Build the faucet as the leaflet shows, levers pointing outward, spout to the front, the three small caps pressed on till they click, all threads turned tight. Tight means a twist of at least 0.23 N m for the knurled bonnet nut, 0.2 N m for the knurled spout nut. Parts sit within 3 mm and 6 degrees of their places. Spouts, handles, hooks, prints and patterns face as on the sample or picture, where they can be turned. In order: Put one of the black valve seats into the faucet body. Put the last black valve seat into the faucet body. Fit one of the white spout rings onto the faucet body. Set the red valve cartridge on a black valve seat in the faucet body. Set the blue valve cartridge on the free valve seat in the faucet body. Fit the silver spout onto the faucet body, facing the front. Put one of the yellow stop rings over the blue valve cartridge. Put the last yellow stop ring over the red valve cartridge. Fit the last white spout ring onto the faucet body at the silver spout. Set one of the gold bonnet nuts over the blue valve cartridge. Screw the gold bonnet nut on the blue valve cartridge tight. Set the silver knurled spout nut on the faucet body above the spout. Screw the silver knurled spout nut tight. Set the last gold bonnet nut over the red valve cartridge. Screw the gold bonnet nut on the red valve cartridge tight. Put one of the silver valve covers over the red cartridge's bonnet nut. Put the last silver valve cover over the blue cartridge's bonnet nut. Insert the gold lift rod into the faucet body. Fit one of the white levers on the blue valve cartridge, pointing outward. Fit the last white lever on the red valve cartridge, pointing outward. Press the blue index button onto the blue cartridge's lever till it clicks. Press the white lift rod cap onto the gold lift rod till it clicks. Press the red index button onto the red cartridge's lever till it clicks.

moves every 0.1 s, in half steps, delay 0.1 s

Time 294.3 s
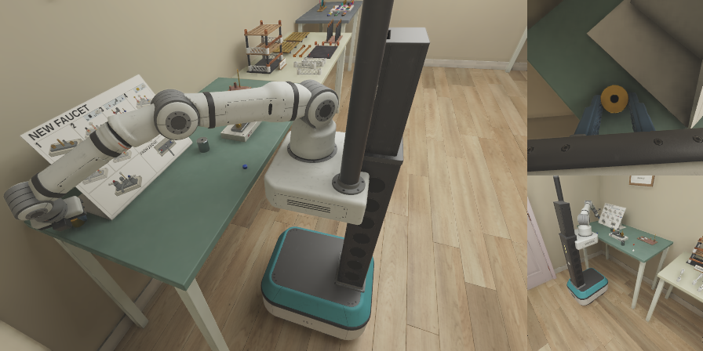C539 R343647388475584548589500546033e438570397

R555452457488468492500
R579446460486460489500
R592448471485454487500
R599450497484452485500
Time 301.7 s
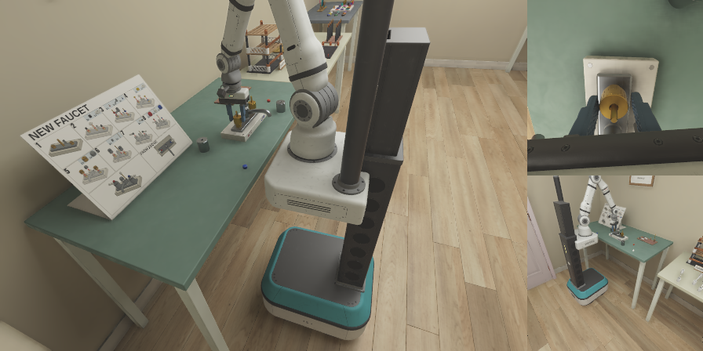C539 R460633500500600500404500528042e499497464

R502500499500458500500
R502500499500414500500
R500500500502390499500
R500500500502392499500
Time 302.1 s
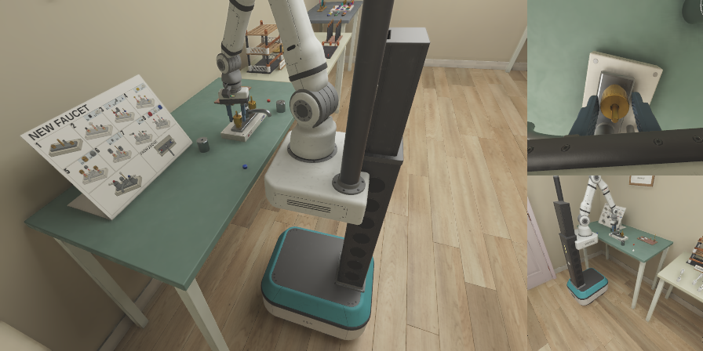C539 R461633500500600500400500500042e499497464

R500500500500420500500
R500500500500454500500
R500500500500480500500
hold
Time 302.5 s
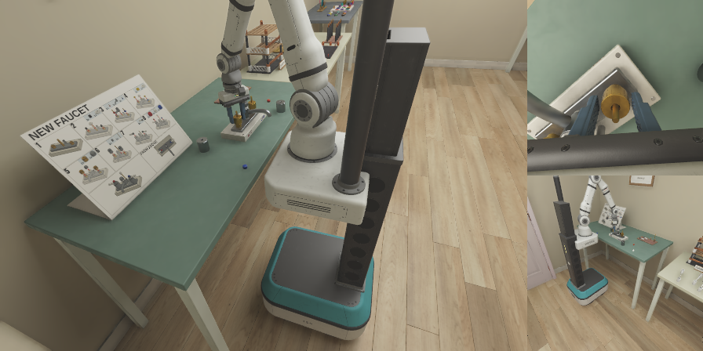C539 R460633500500600500416500446042e499497464

hold
hold
R500500500500512500486
R500500500500530500500
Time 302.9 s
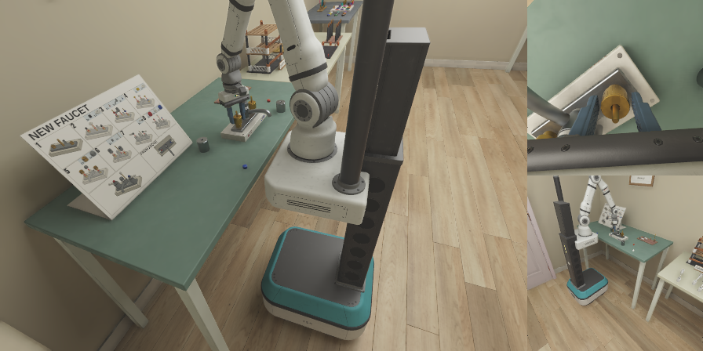C539 R460633500500600500418500443042e499497464

R500500500500564500500
R500500500500596500500
R500500500498614501500
R500500500499618503500
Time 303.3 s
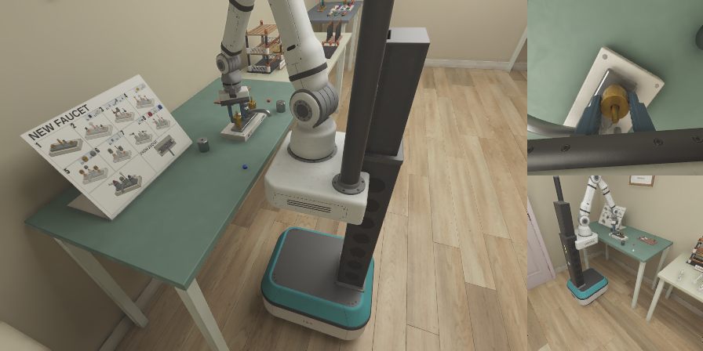C539 R461634500500600500400500491033e499497464

R500502500499618503500
R500502500499618503500
R500502500499620503500
R498502501499620503500
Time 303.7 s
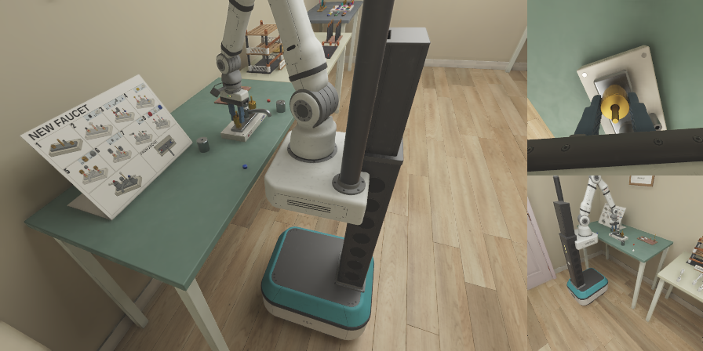C539 R461634500501600500427501568033e499497465

R498502501501618502500
R498502501501618502500
R498502501501620502500
R496502502502620504500
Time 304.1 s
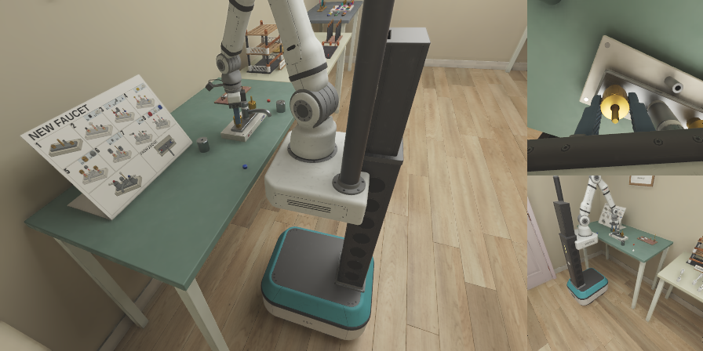C539 R461634500501600500501500600033e499497465

R496502502502618504500
R497502503501618502500
R497502503501618502500
R497502503501620502500
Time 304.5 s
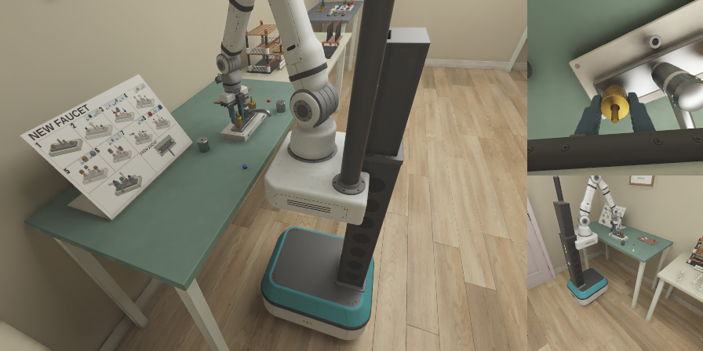C539 R461634500501600499575500566033e499497465

R497502503501620502500
R500502504501618502500
R500502504501618502500
R500502504501620502500
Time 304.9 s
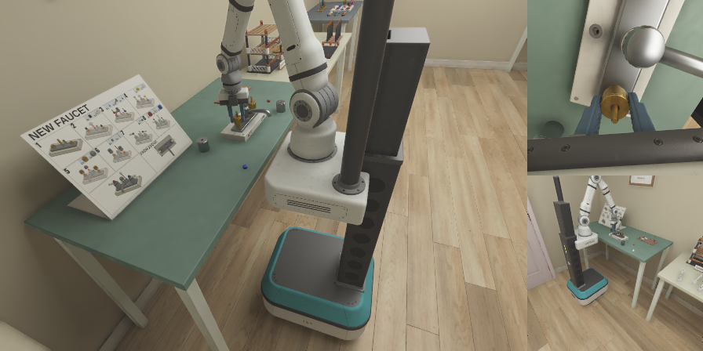C539 R461634499501600499599499488033e499497465

R500502504501620502500
R500502504501618502500
R502502504501618502500
R502502504501618502500
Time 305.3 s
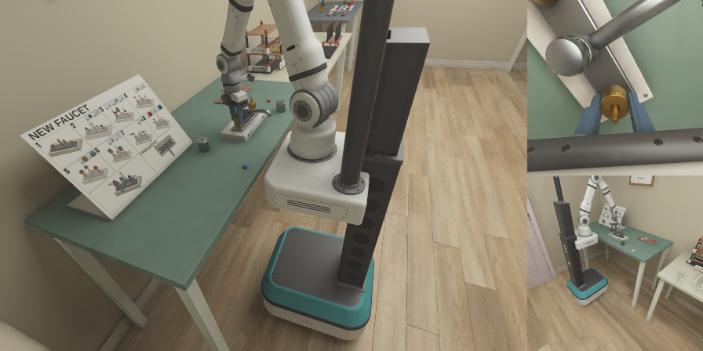C539 R460634500500600499558499418033e499497465

R502502504501620502500
R502502504501616502500
R503502501501602502500
R503502501501582502510
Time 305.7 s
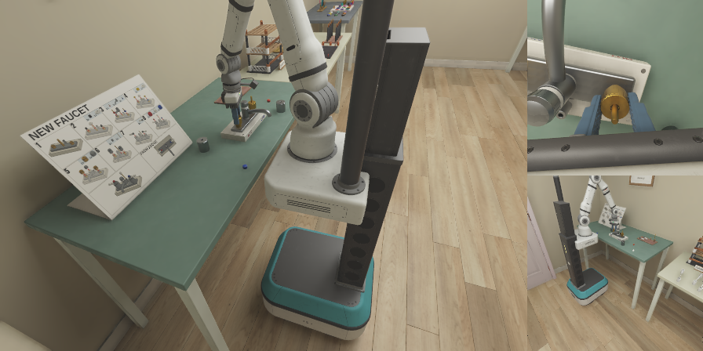C539 R460634500500600499479499402033e499497465

R503500501500546500508
R503498501502506499500
R503498501503452501500
R500500500501408502500
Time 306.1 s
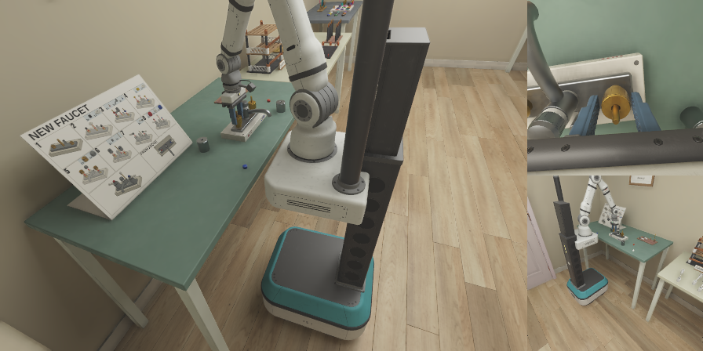C539 R461634500501600500455500411041e499497465

R500500500500386500500
R500500500500382500500
R500500500502382499500
R500500500502382499500
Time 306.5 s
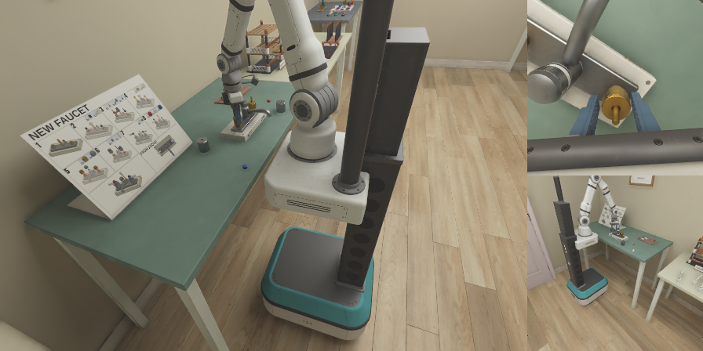C539 R461634500500600500535500406041e499497465

R500500500502382499500
R500500500499382498500
R500498500499382498500
R500500500500382500500
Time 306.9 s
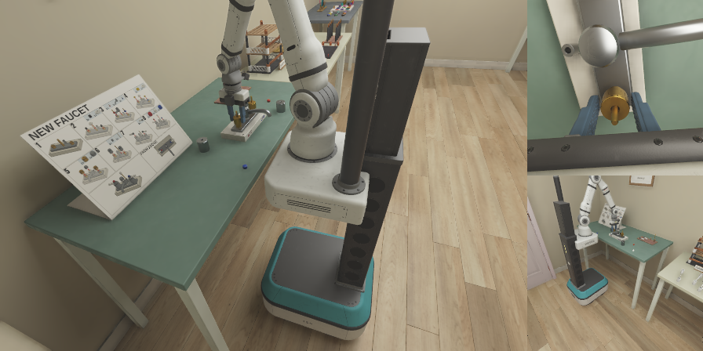C539 R461634500500600500593500463041e499497464

R500500500500382500500
R500500500502380499500
R500500500502380499500
R500500500502382499500
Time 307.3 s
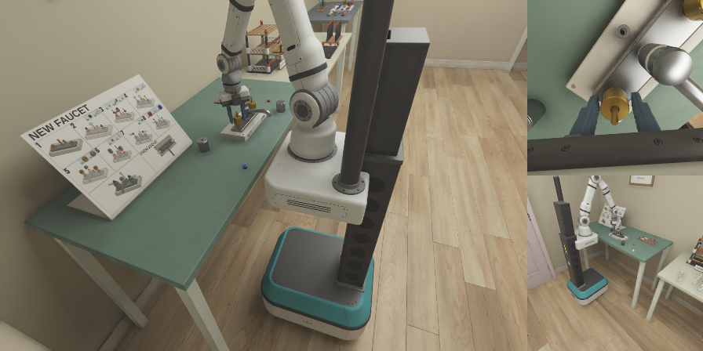C539 R460634500500600500589500545041e499497465

R500498500500382500500
R500498500499382498500
R500500500501382497500
R500500500502382499500
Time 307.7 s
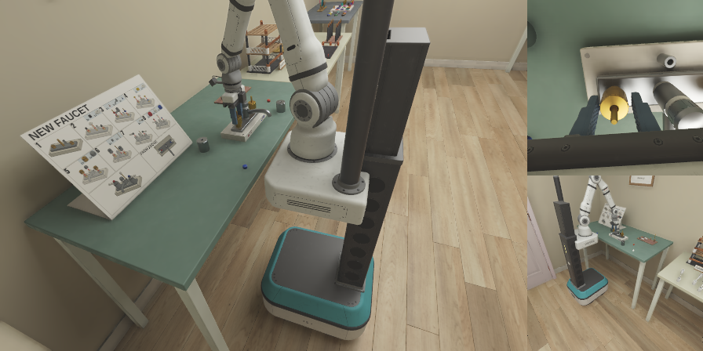C539 R460634500500600500537500593041e499497465

R500500500500382500500
R502500499500382500500
R500500500502382499500
R500500500502382499500
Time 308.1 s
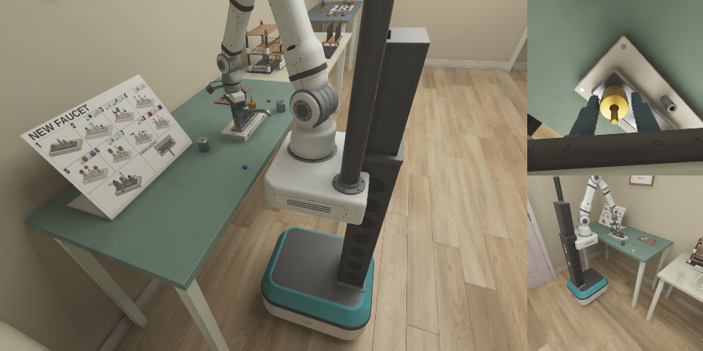C539 R461634500500600500447500585041e499497465

R500500500500382500500
R500500500500382500500
R500500500502380499500
R500500500502382499500
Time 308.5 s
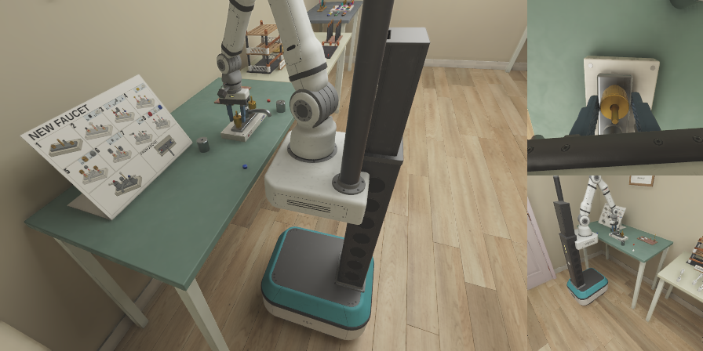C539 R460634500500600500404500527041e499497465

R500500500500390500500
R500500500500404500500
R500498500500438500500
hold
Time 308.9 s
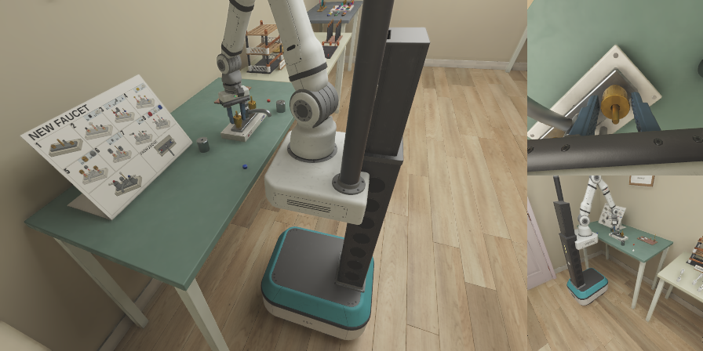C539 R460634500500600500415500447041e499497465

hold
hold
R500500500500512500487
R502500499500530500500
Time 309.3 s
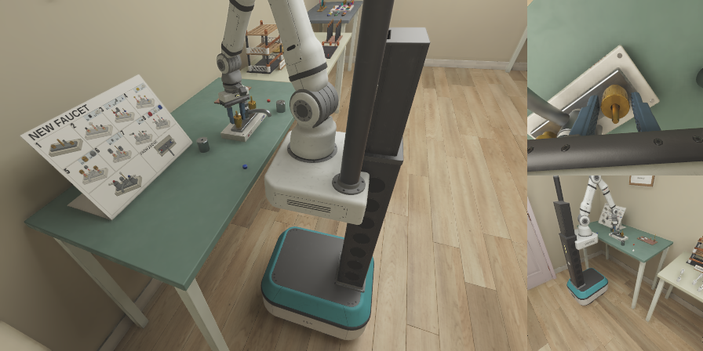C539 R460634500500600500418500443041e499497465

R500500500500564500500
R502500499500596500500
R500500500500614500500
R500500500500618500500
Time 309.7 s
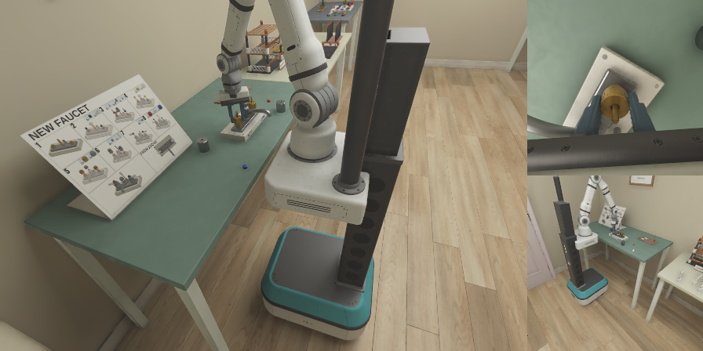C539 R460634500500600500402500481033e499497464

R500500500498618501500
R500500500498618501500
R500500500499620503500
R498500501499620503500
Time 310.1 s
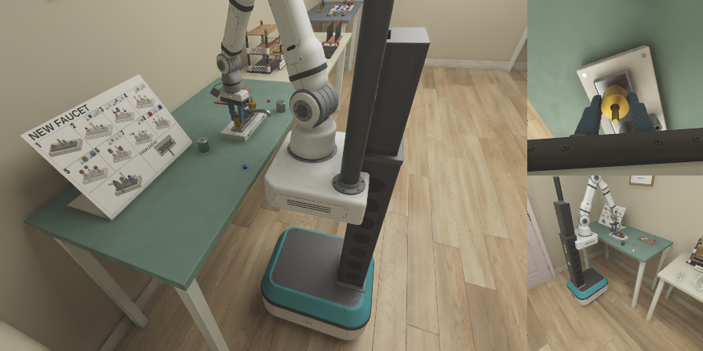C539 R461634500501600500426500568033e499497465

R498500501499618503500
R498500501501618502500
R498500501501618502500
R498500501501620502500
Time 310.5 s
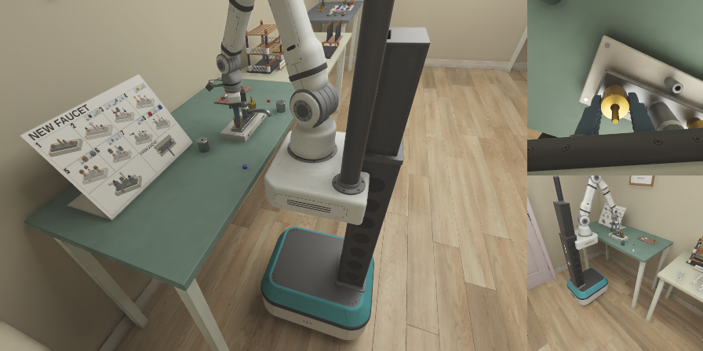C539 R461634500501600500501500600033e499497465

R496500502501620502500
R497500503501618502500
R497500503501618502500
R497500503501618502500
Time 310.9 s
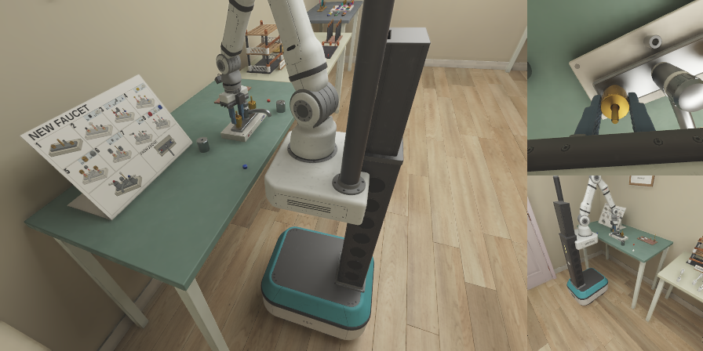C539 R461634500501600499575500566033e499497465

R499500503501620502500
R500500504501620502500
R500500504501618502500
R500500504501618502500
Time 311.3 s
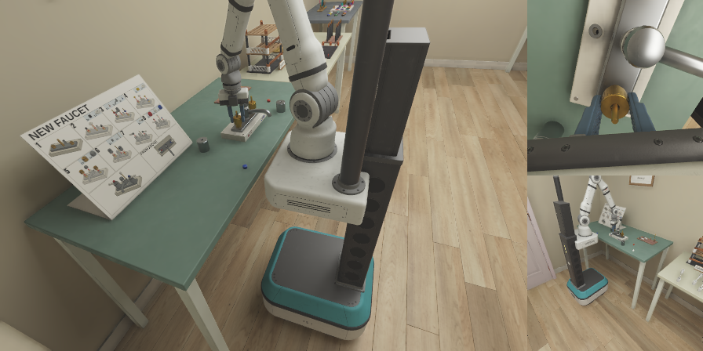C539 R461634499501600499600499498033e499497465

R500500504501618502500
R500500504503620501500
R502500504503620501500
R502500504503618501500
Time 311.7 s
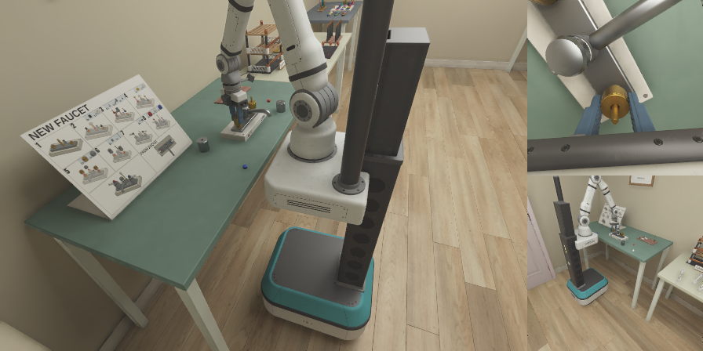C539 R460634500501600499558499418033e499497465

R502500504503618501500
R502500504503616501500
R501500502503604501500
R503500501503584501510
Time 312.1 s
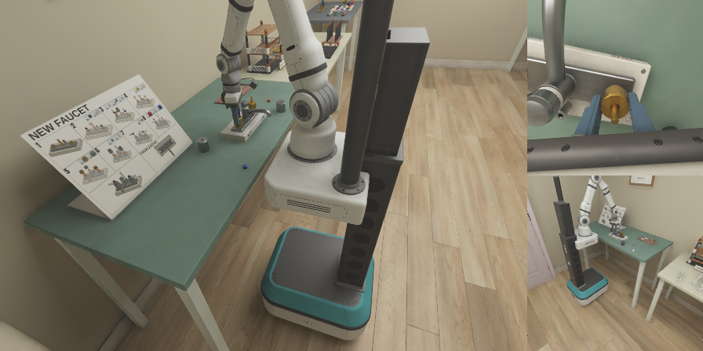C539 R460634500500600499480499402033e499497465

R503500501503546501508
R503500501503504501500
R503500501502452499500
R500500500502408499500
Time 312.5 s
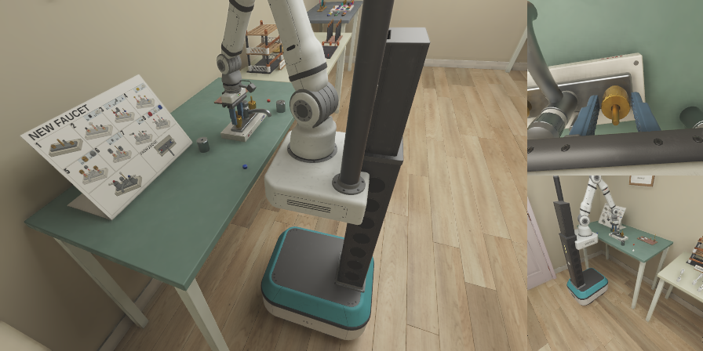C539 R461634500500600500458500409041e499497465

R498500501502386499500
R500500500500382500500
R500500500500382500500
R500500500500382500500
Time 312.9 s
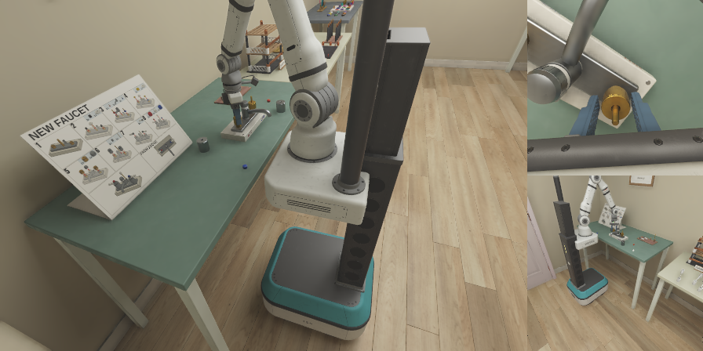C539 R461634500500600500535500406041e499497465

R500500500500382500500
R500500500502382499500
R500500500502382499500
R500500500502382499500
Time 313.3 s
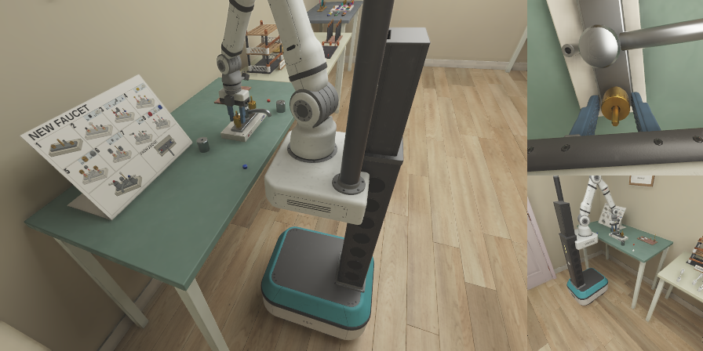C539 R460634500500600500593500463041e499497465

R500498500499382498500
R500500500499380498500
R500500500500380500500
R502500499502382499500
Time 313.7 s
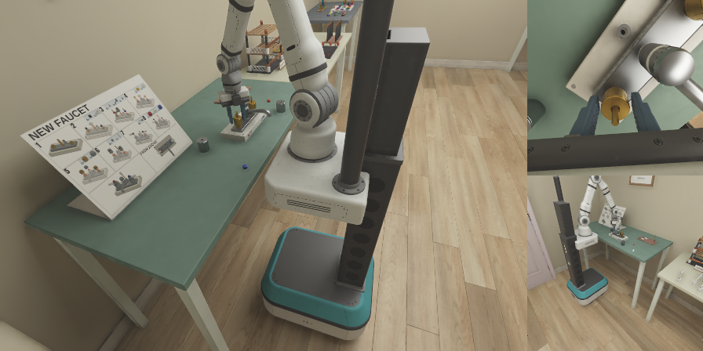C539 R460634500500600500589500545041e499497465

R502498499502382499500
R500500500502382499500
R498500501500382500500
R500500500499382498500
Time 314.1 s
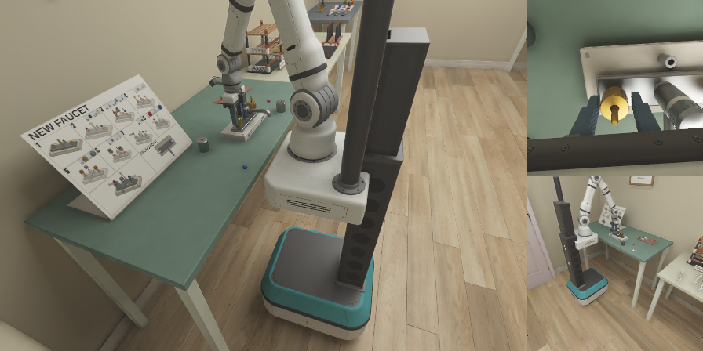C539 R461634500500600500527500596041e499497465

R500500500501382497500
R500500500502382499500
R500500500500382500500
R500498500500382500500
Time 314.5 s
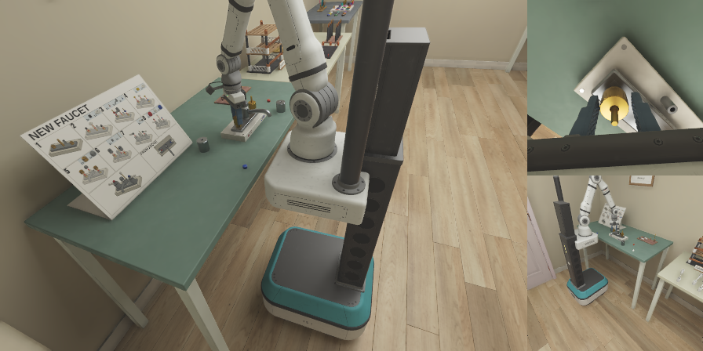C539 R460634500500600500447500585041e499497465

R500500500502382499500
R500500500502382499500
R502500499500382500500
R500500500500382500500
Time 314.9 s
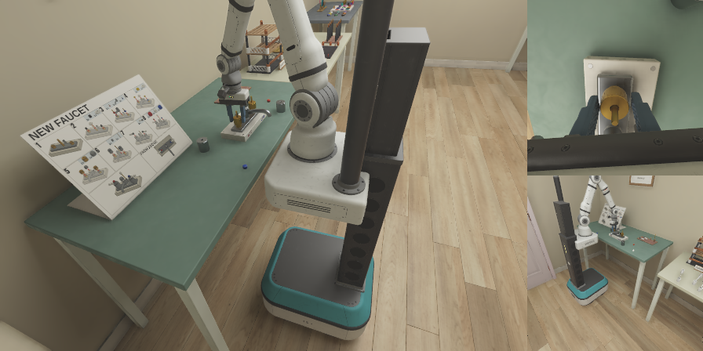C539 R460634500500600500401500517041e499497465

R500500500500388500500
R500500500502402499500
R500498500502440499500
R500498500500476500500
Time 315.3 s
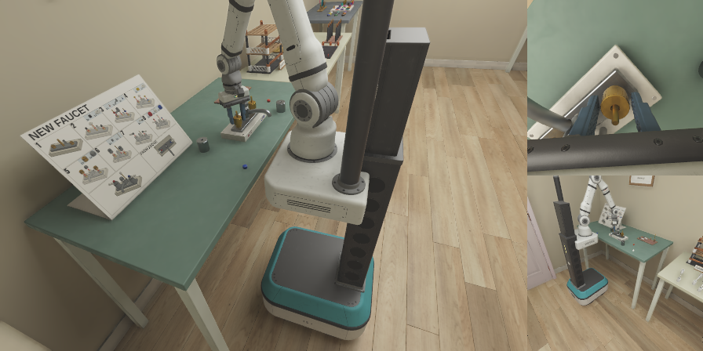C539 R460634500500600500416500446041e499497465

hold
hold
R500500500500512500487
R500500500500530500500
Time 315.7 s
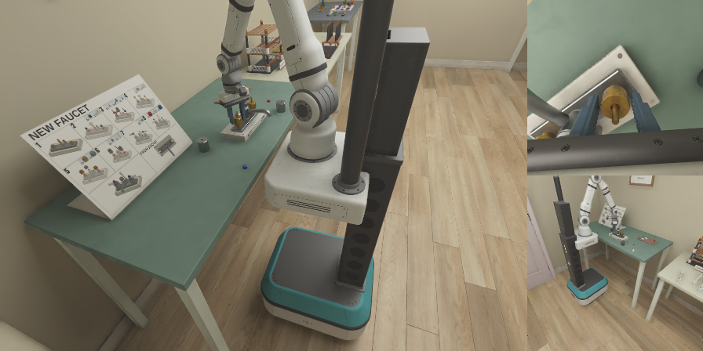C539 R460634500500600500418500443041e499497465

R500500500500564500500
R500500500500596500500
R500500500500614500500
R500500500498618501500
